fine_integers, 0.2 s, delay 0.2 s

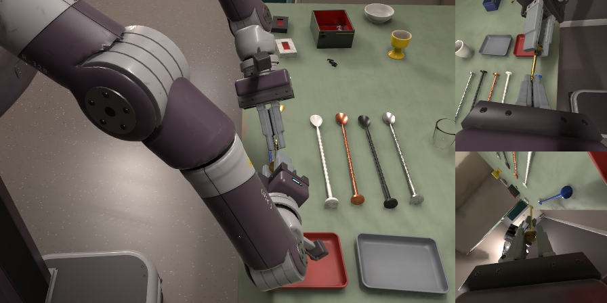R 516 -159 126, 16 95 -26, -56 -13 -82, 24. L 526 -88 113, 16 -71 -69, -95 8 -30, 6. Camera 405 -674 665, 4 72 -70, 100 -6 0
51587,-15940,12592,-17262,6559,2776,2391,52601,-8813,11279,16376,-20250,10039,638

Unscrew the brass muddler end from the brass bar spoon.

51655,-15935,12568,-18478,-1345,-3417,0,52563,-8823,11262,16377,-20233,10023,21
